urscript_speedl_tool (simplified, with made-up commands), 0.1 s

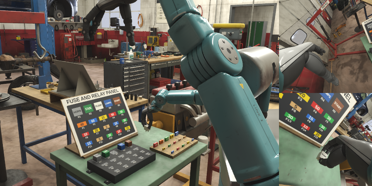R 53 547 1386, -1 100 1, -56 -2 83, 22, tips 15 29 124, 24 65 125, 6 66 125. L -76 31 689, -10 100 2, 98 10 -19, 96, tips 15 12 123, 21 -106 124, 4 -106 125. Base. Camera 639, 0 25 97, 100 -2 0

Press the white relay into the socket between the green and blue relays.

right: speedl(in_tool([0.188, -0.062, -0.053, 0.03, -0.01, -0.18]), a=5)
right: rq_move(236)
right: set_thumb([0.000, 0.000, 0.000])
right: set_index([0.000, 0.000, 0.000])
right: set_middle([0.000, 0.000, 0.000])
left: speedl(in_tool([0.000, 0.000, 0.000, 0.00, 0.00, 0.00]), a=5)
left: rq_move(0)
left: set_thumb([0.000, 0.000, 0.000])
left: set_index([0.000, 0.000, 0.000])
left: set_middle([0.000, 0.000, 0.000])
set_base([0.000, 0.000, 0.00])
